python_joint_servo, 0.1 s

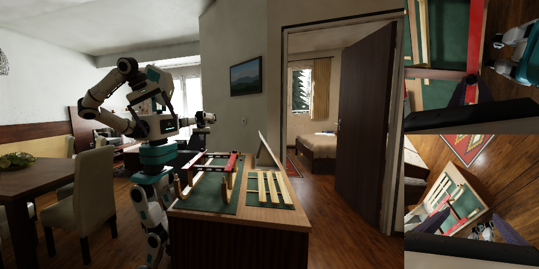R joints -5 115 32 80 -49 101 -129, 407 -435 445, 26 32 -91, -60 -69 -42, 128. L joints 94 46 -79 131 -79 98 -161, 315 155 201, 0 0 -100, -93 -38 0, 30. Torso joints 390. Base. Camera 900 -1072 504, -42 90 -14, 91 42 -5
right.servo_j([-0.087, 2.000, 0.565, 1.398, -0.863, 1.754, -2.252])
right.gripper.move(0.128)
left.servo_j([1.637, 0.802, -1.387, 2.294, -1.377, 1.712, -2.816])
left.gripper.move(0.030)
torso.move(0.390)
base.move(0.000, 0.000, 0.000)

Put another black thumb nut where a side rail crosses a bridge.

left.servo_j([1.637, 0.805, -1.387, 2.292, -1.377, 1.712, -2.812])
left.gripper.move(0.041)
